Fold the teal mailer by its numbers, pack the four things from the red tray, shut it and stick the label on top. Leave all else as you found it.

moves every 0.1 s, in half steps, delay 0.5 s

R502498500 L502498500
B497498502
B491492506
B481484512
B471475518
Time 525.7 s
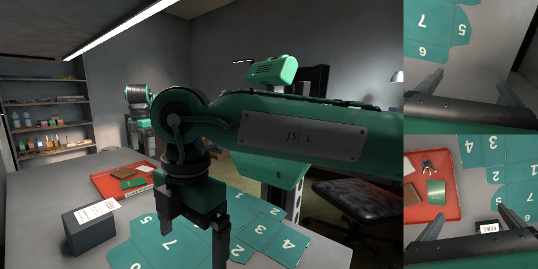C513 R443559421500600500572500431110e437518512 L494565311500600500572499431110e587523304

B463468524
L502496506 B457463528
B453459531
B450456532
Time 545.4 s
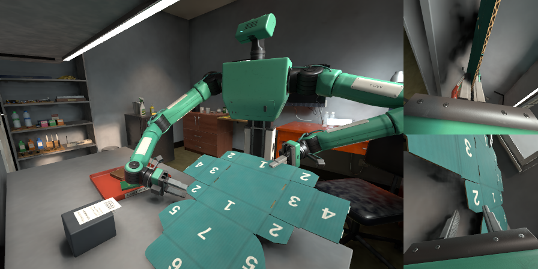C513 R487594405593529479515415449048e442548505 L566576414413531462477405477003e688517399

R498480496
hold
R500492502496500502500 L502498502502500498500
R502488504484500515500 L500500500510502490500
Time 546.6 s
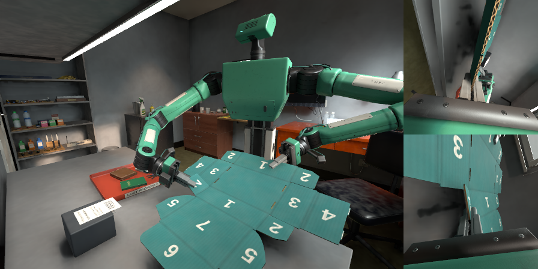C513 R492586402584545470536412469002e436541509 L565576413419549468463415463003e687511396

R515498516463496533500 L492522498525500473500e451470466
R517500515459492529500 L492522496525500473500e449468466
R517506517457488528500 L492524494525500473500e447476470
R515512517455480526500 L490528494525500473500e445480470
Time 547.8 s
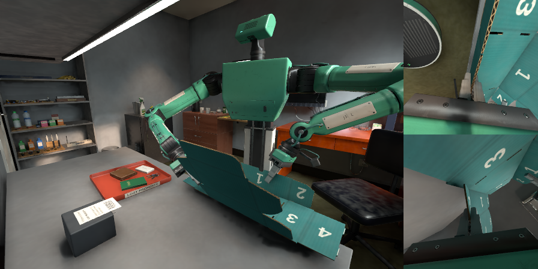C513 R498587409558546433581462545002e432541530 L562590410459591509431476432003e663495381

R510510506494488510500 L490508494515500481500
R506518504508496510500 L494502496515500483500
R504534506517498515500 L494500496516500485500
R502544508521498521500 L494498498512500492500
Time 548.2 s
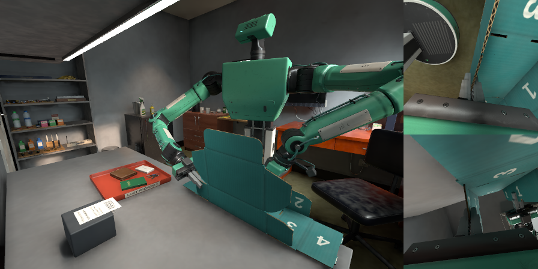C513 R500593411562540433574496567002e437550535 L560598408476594526429501430003e650496377

R500548508521498523500 L496498500504500498500
R498548508523498523500 L500498504494500506500
R498546508521498521495 L504498506486500512500
R500530506514500514500e501494472 L506498508485498517500
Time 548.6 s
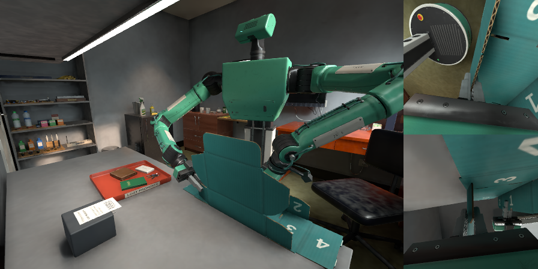C513 R501598412560549437572502570014e436549532 L558599406489592537430519431003e643498375

R502518504508500508495 L506498506487498516500
L504498504492500510500e522508505
R502510504
R500514504
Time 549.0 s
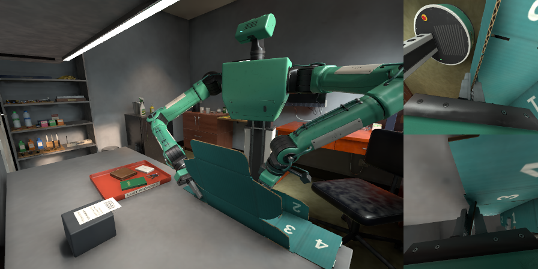C513 R500606413552565444571503570009e434545526 L559599407484594531429511431003e644497376

R502516504
R502518504
hold
hold
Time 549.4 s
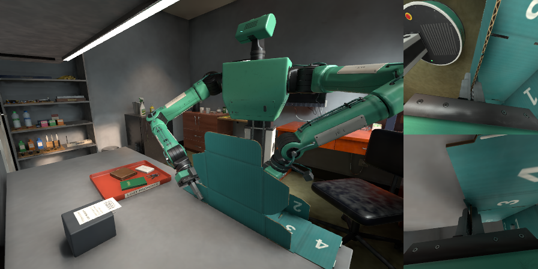C513 R500606413551566445572503570006e434544524 L559599408478594527429503430003e648498376

R502510504
R502504504
hold
hold
R502508506
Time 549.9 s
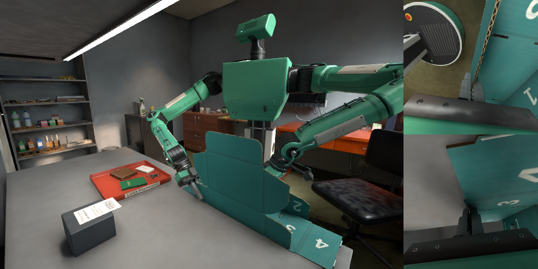C513 R500606413551566445572503570006e434545524 L559599408478594526429503430003e648497376

R502512504
hold
hold
L500498502500498500510
hold
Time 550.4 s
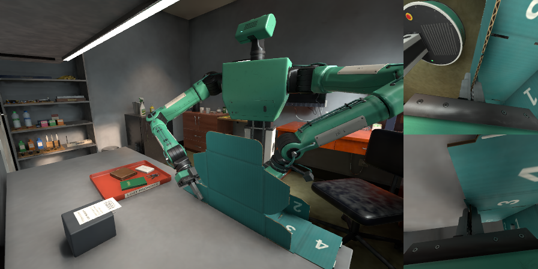C513 R500606413551566445572503570005e434544524 L559599407478594527428504430003e648498377

hold
R502512506502498502490
L504500496498500498500
L523504477490500492500
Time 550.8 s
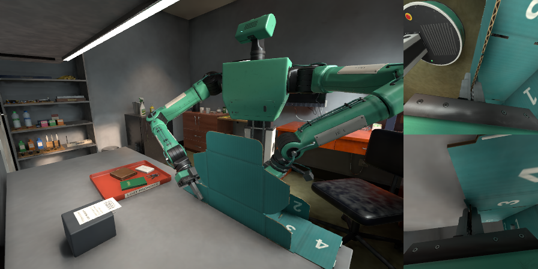C513 R500606413551566445572503570005e434544524 L559599407478594527429503430004e648498376

L545508456481502485500e514496504
L558510444477500479500e520500505
L558510442477500479500e514496504
L558510444475500479500e516496503
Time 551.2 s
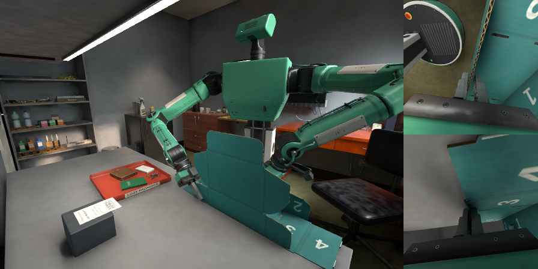C513 R500606413551566444572503569004e434545525 L560599407478594526429503430013e648497376

L558508444475502479500e522512507
L558508442475500479500
L556508446477500479487
L533504467486500486500
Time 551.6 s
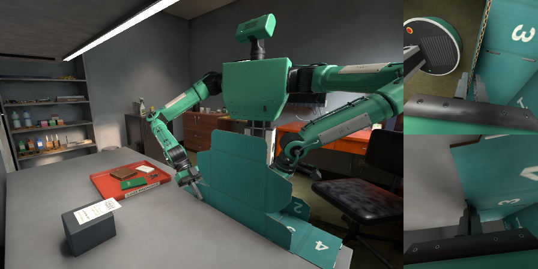C513 R500606413551566444572503569003e434545525 L568601399489598514429502429013e652496377

hold
L512504500
L510504498498504498500
L506504496490524504500e514510506
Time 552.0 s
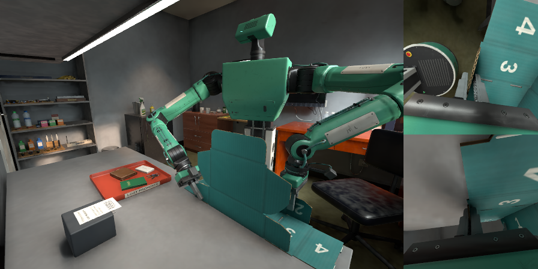C513 R500606413551566444572503569003e434545525 L581603385505600495429500430013e656497378

L500502492480544511500e532522513
L496498494472552513500
L492496494468556513500
L490492498466556509500
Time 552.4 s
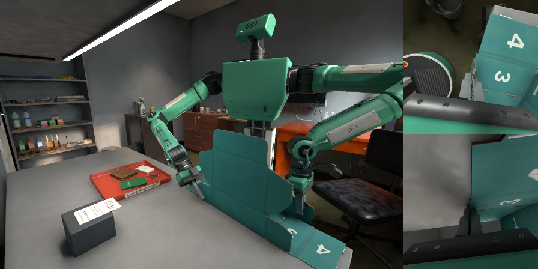C513 R501606413552566446571503571003e434545524 L581603384505600492429498430002e656497379

L486490500464556507500e531522515
L486488504462554505500e531528517
R494512504 L484486509458552505500e524522513
L484484511456550506500e516518511
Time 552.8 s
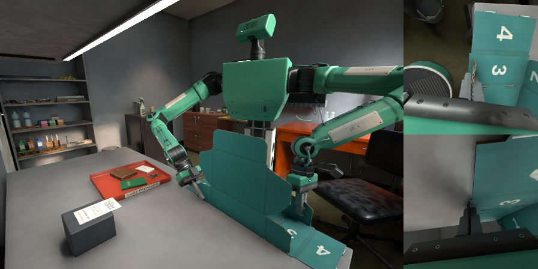C513 R501606413552566446571503571003e434545524 L580602382491597478413481455002e664500381

L484484513458546503540e525528517
L488488510472528501500e519530515
L496494506488510500500e508512506
hold
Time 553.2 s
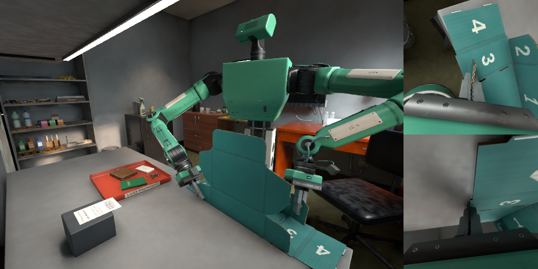C513 R501606413552565445571503571003e434545524 L578601382472588462405469498002e671504385

L494496504498500502500
L474486513488502508500
L453478526480506513500
L441480534484504511500
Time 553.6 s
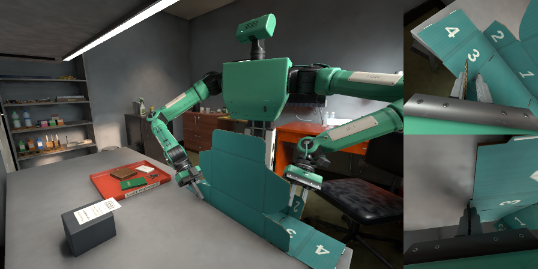C513 R500606413552566445571503570003e434545524 L575598384458577451410470530043e674508387

L437488534
L443498540498500502500
L456508548
L474516553
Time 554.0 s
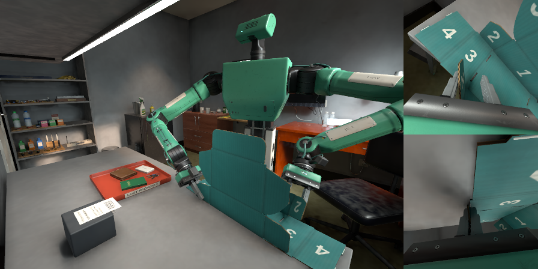C513 R500606413552566445571503571003e434545524 L572597385455572448411468533043e672511387

L488520548
L497520542
L501522534e480522501
L503520526
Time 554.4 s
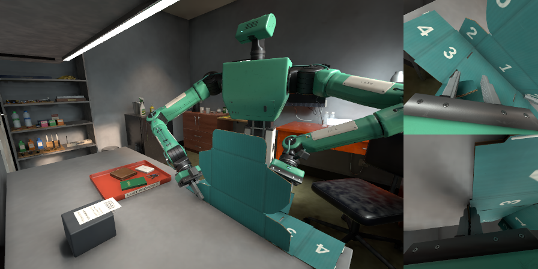C513 R500606413552566445570503571002e434544524 L559595394451568445413467536043e659519383

L505510518
L500464508
L498416500
L508398498504498498500
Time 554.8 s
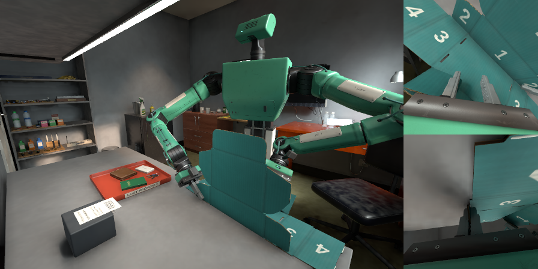C513 R500606413552566445571503571002e434545524 L558600403451568445413467536042e654525384

L526412493514494496500e538430493
L541450465536484491500
L550484436556474486500
L553500420567468484500
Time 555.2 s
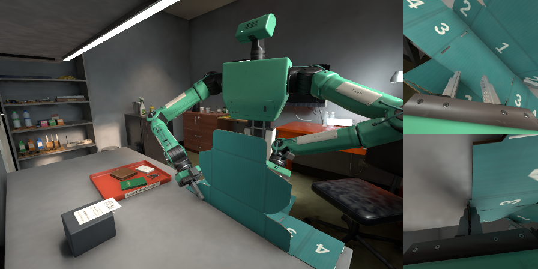C513 R500606413552566445571503571003e434545524 L558596405451568445413466536042e654523383

L551500420569468484500
L551498418569466484500
L551496422569466484500e526486513
L549496424569468484500
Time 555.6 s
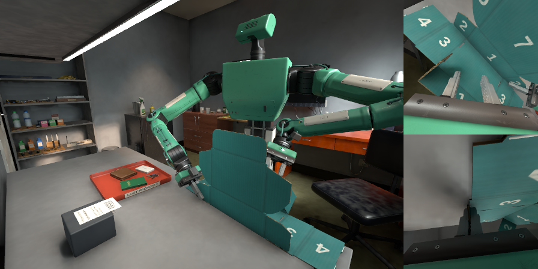C513 R500606413552566445571503571002e434545524 L564582400459579454409466523042e666507383

L547496426571468483500
L517498427572466495497
L470510437567464516500
L434520440559460530497
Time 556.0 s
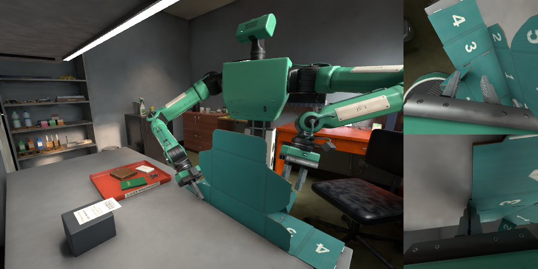C513 R500606413552566445571503571002e434545524 L575582382477597490404476485042e676497387

L414526439557456538500
L416524447547462532500e423574485
L431520462531474521500e429554486
L451510480512486510500e454526492
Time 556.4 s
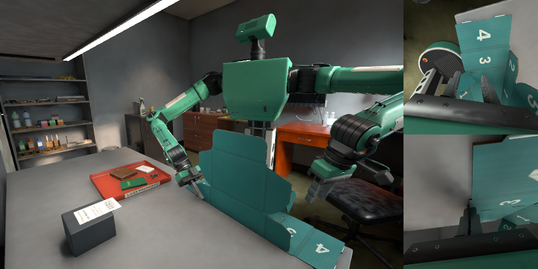C513 R500606413552566445571503571002e434545524 L581582366481592534410497456039e670502384

L478506495
L496502500
L500500502500500500500
hold
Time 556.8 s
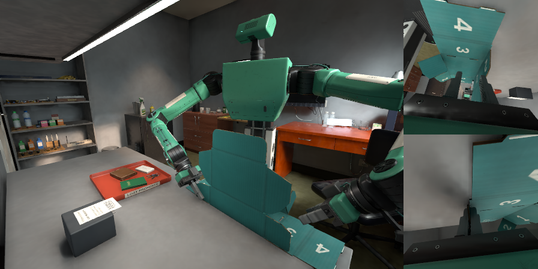C513 R500606413552566445571503571002e434544525 L564586354450567555426500433036e656515381

hold
hold
hold
hold
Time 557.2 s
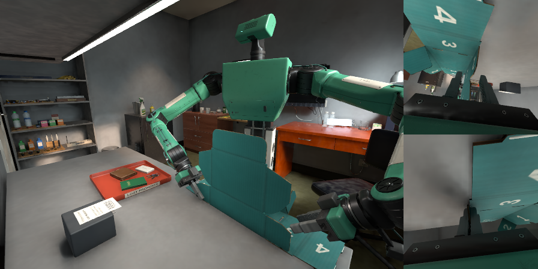C513 R500606413552566445571503571002e434545524 L560588352446564555429500430036e654516381

hold
L490498494500506500500
L480502491500512500500
L466514511500510500500
L461532533
L465548541
L473556531e472528503
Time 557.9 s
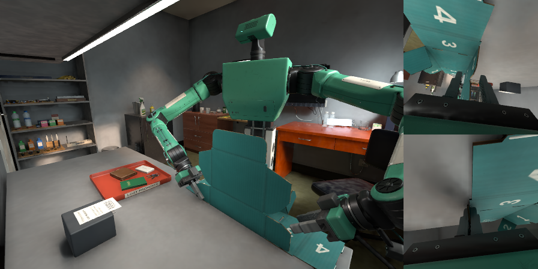C513 R500606413552566445571503571002e434545524 L560588352447564555428500430036e652517380

L483562521e468530505
L488558512500500500476e470532507
L496536508e480524505
hold
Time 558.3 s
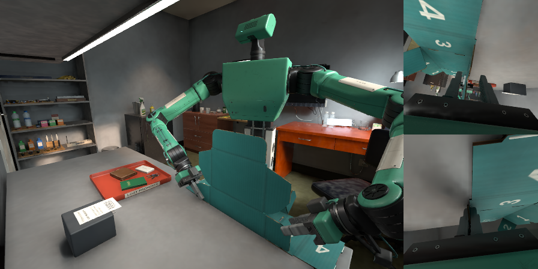C513 R500606413552566445571503571003e434545524 L553592355450564558425500434036e645521380

hold
L500498502498496500500
L502498502498474500500
L504498504500450500500
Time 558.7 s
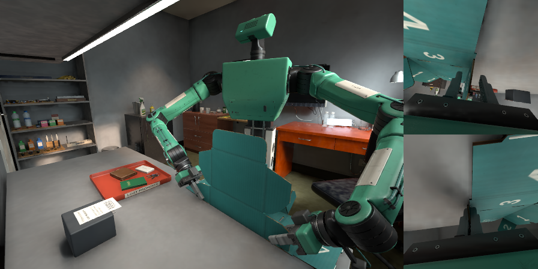C513 R500606413552566445571503571002e434545524 L550605359450564558424500434016e641527381

L506498506500438500500e587488519
L506498508500436500500
L506498510500436500500
L506498510500436500500e557476514
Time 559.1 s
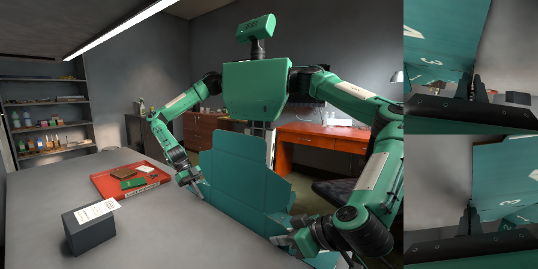C513 R500606413552566445571503571003e434545524 L550605359446564554429500429012e644526382

L502498512500436500500e534458501
L502498512500440500537
L502498508500462502500
L500496504
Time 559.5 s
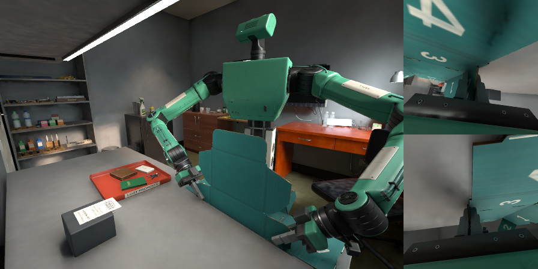C513 R500606413552566445571503571002e434544524 L551605360429565529462500407013e662523386

hold
L502498506500502498500
L515498527500514490500
L526496549499530482500
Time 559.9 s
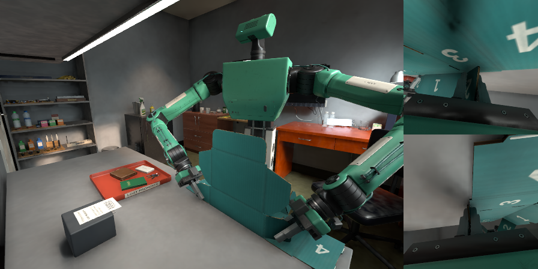C513 R500606413552566445571503571003e434544524 L552605363424565497504500400038e666513384

L528494557499540474500
L524496551497542470500
L513498542493544466500e457458477
L503500538491544464500e451478480
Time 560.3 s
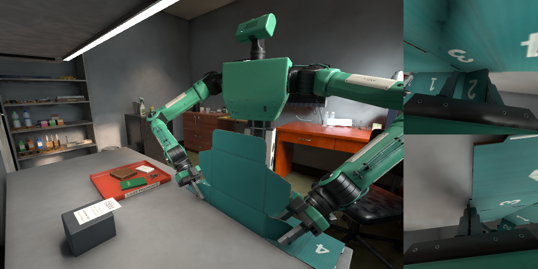C513 R500606413552566445571503571003e434544524 L553605363424565495506500400050e666511384

L483498541493528474500e453494484
L465498543e464510489
L451498538500500498500e462510489
L449500526500496500500
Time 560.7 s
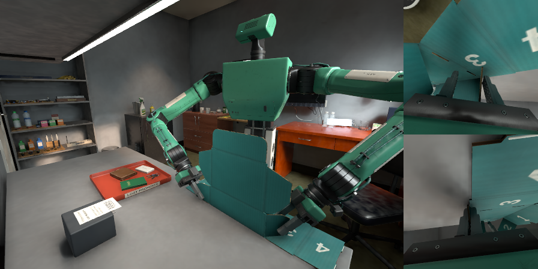C513 R500606413552566445570503571002e434544524 L558605374439578513478499402051e661501380

L450498512
L460498503
L470498497
L482492497
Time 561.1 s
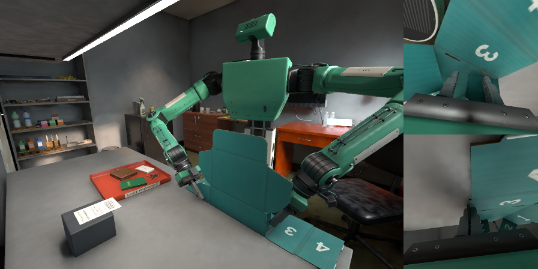C513 R500606413552566446570503571002e434545524 L554605382454587519462500407050e653501378

L508462506
L535424515e552452508
L542400513e562438512
L536398509500496502500e565446518
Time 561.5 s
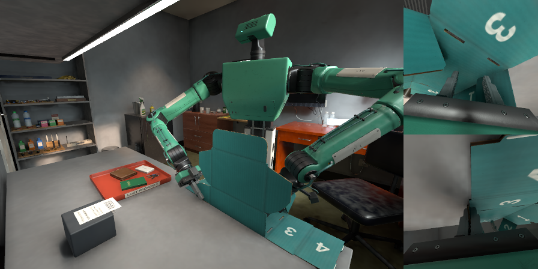C513 R500606413552566445570503571003e434544524 L545605384454587518464500407050e645502376

L532428507496482514500e583482527
Re504504494 L536460509495466528500e603520540
L536486511495460534500e606554550
L532496509495462532500e592568553
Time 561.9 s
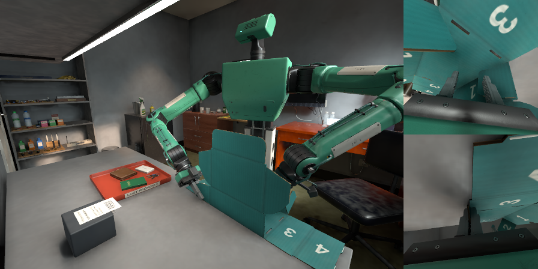C513 R500606413552566445571503570003e434545525 L548595385453587518464500407050e653493377

L528500509493464530500e584574557
L528500507493466528503e574570559
L530500505493466528500e564562560
L530500505495466528500e556554558
